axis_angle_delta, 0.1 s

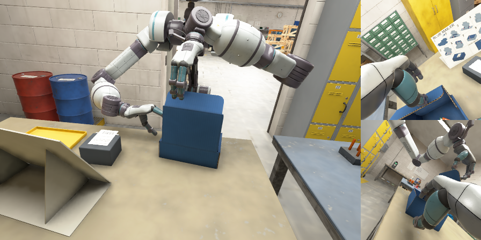R 579 5 66, -2 69 -73, -4 73 69, 65, tips 21 15 153, 30 101 154, 6 101 155. L 702 122 297, 6 0 -100, -100 -4 -6, 51, tips 21 -22 153, 30 -94 154, 6 -94 155. Base. Camera 1319 291 498, -87 -23 -44, -28 96 6

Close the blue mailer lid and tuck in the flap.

right position: 0.0 -0.1 -0.5; rotation: -0.92 0.38 -0.11 0.9; gripper: 5.0; thumb: 0.0 0.0 0.0; index: 0.0 0.0 0.0; middle: 0.1 -1.0 -0.2
left position: -2.4 -0.1 -1.5; rotation: 0.05 1.00 -0.05 0.8; gripper: 5.6; thumb: 0.0 0.3 0.0; index: 0.0 -0.2 0.0; middle: 0.0 -0.2 0.0
base: 0.0 0.0 0.0
